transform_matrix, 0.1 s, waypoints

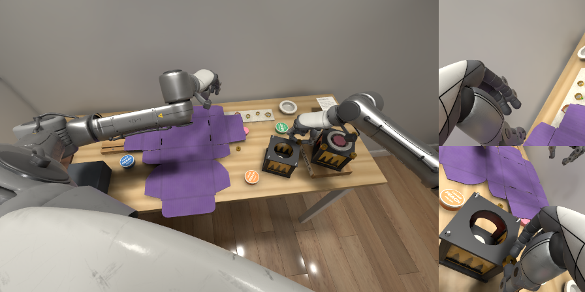R 625 -64 906, -1 -2 -100, 1 100 -2, 3, tips 18 37 121, 18 66 123, 7 47 73, -11 44 65. L 630 286 992, 31 2 -95, -95 9 -31, 27, tips 15 -29 134, 26 -72 136, 7 -72 135, -11 -44 71. Base. Head 24 56. Camera 121 30 1511, 51 22 -83, 40 -92 0
right matrix: -1.000 0.007 -0.006 0.625 0.007 1.000 -0.022 -0.064 0.006 -0.022 -1.000 0.906; gripper: 0.003; thumb: 0.018 0.037 0.121; index: 0.018 0.066 0.123; middle: 0.007 0.047 0.073; ring: -0.011 0.044 0.065
left matrix: -0.077 -0.947 0.311 0.630 -0.996 0.088 0.023 0.286 -0.050 -0.308 -0.950 0.992; gripper: 0.027; thumb: 0.015 -0.029 0.134; index: 0.026 -0.072 0.136; middle: 0.007 -0.072 0.135; ring: -0.011 -0.044 0.071
base: 0.000 0.000 0.000
head: 0.415 0.977

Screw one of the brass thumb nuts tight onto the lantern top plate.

right matrix: -0.894 0.449 0.002 0.625 0.449 0.894 -0.009 -0.064 -0.005 -0.007 -1.000 0.905; gripper: 0.000; thumb: 0.018 0.047 0.118; index: 0.021 0.055 0.119; middle: 0.007 0.047 0.070; ring: -0.011 0.045 0.062
left matrix: -0.076 -0.948 0.310 0.631 -0.996 0.088 0.025 0.286 -0.051 -0.307 -0.950 0.992; index: 0.026 -0.072 0.135; middle: 0.007 -0.071 0.135
head: 0.413 0.977
